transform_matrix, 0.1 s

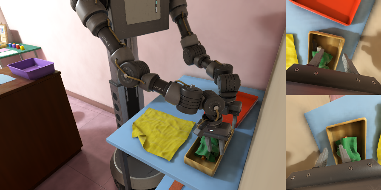R 635 -81 79, 21 5 -98, -95 -23 -21, 36. L 577 92 76, 10 2 -99, 97 23 10, 60. Base. Camera 873 -586 623, -70 51 -49, 62 78 -7
right matrix: 0.237 -0.949 0.207 0.635 -0.972 -0.231 0.055 -0.081 -0.004 -0.214 -0.977 0.079; gripper: 0.036
left matrix: -0.234 0.967 0.101 0.577 0.972 0.233 0.022 0.092 -0.002 0.103 -0.995 0.076; gripper: 0.060
base: 0.000 0.000 0.000

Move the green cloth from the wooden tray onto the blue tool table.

right matrix: 0.237 -0.950 0.205 0.638 -0.972 -0.231 0.055 -0.081 -0.004 -0.212 -0.977 0.078
left matrix: -0.234 0.967 0.099 0.580 0.972 0.233 0.022 0.092 -0.002 0.101 -0.995 0.075
base: -0.001 0.000 0.000
